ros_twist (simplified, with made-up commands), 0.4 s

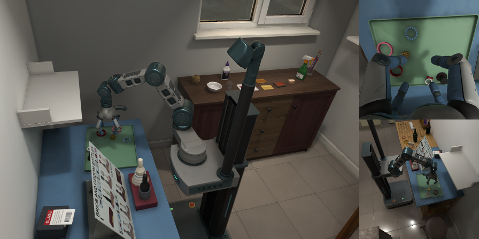R 459 -323 129, 0 1 -100, 80 61 0, 85, tips 0 -52 157, 52 0 157, 0 52 157, -52 0 157. Base. Camera 542 1027 1211, -28 -75 -60, -95 29 8

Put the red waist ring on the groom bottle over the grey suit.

twist: {linear: {x: 0.068, y: -0.190, z: -0.104}, angular: {x: -0.01, y: 0.01, z: -0.08}}
gripper: {position: 0.085}
thumb: {thumb_x: 0.000, thumb_y: 0.000, thumb_z: 0.000}
index: {index_x: 0.000, index_y: 0.000, index_z: 0.000}
middle: {middle_x: 0.000, middle_y: 0.000, middle_z: 0.000}
ring: {ring_x: 0.000, ring_y: 0.000, ring_z: 0.000}
cmd_vel: {linear: {x: 0.000, y: 0.000}, angular: {z: 0.000}}
